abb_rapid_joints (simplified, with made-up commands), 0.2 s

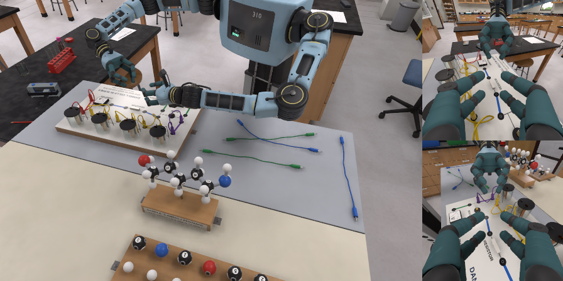R joints 74 71 -90 75 152 -79 -12, 479 -302 1019, 1 88 -47, 100 -1 0, 24, tips 19 -20 131, 19 20 131, -19 20 131, -19 -20 131. L joints 62 20 -82 86 -63 25 -147, 478 -171 1019, 7 -95 -31, -100 -7 0, 24, tips 19 20 131, 19 -20 131, -19 -20 131, -19 20 131. Torso joints 749. Base. Camera 955 538 1585, -54 -46 -70, -66 75 2
T_ROB_R: MoveAbsJ [74.3,71.3,-89.8,75.1,152.5,-78.9,-12.1], v10, fine, tool0;
T_ROB_R: g_MoveTo 23.5;
T_ROB_R: Set_thumb [18.6,-19.8,131.2];
T_ROB_R: Set_index [18.6,20.0,131.0];
T_ROB_R: Set_middle [-18.6,20.0,131.1];
T_ROB_R: Set_ring [-18.6,-20.1,131.1];
T_ROB_L: MoveAbsJ [62.4,20.0,-81.6,86.2,-63.1,25.3,-146.8], v10, fine, tool0;
T_ROB_L: g_MoveTo 24.1;
T_ROB_L: Set_thumb [18.6,20.3,130.9];
T_ROB_L: Set_index [18.6,-19.9,131.1];
T_ROB_L: Set_middle [-18.6,-20.3,131.1];
T_ROB_L: Set_ring [-18.6,20.1,130.9];
Set_torso [749.4];
Set_base [0.0,0.0,0.0];

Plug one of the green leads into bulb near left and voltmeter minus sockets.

T_ROB_R: MoveAbsJ [74.4,71.5,-89.8,75.9,152.2,-78.4,-11.6], v100, fine, tool0;
T_ROB_R: g_MoveTo 23.6;
T_ROB_R: Set_index [18.6,19.8,131.0];
T_ROB_R: Set_middle [-18.6,20.1,131.1];
T_ROB_R: Set_ring [-18.6,-20.2,131.0];
T_ROB_L: MoveAbsJ [62.2,20.5,-81.3,86.7,-63.0,25.4,-147.0], v100, fine, tool0;
T_ROB_L: g_MoveTo 23.8;
T_ROB_L: Set_index [18.6,-20.0,131.1];
T_ROB_L: Set_middle [-18.6,-20.4,131.2];
T_ROB_L: Set_ring [-18.6,20.5,131.2];
Set_base [-3.3,5.3,1.6];
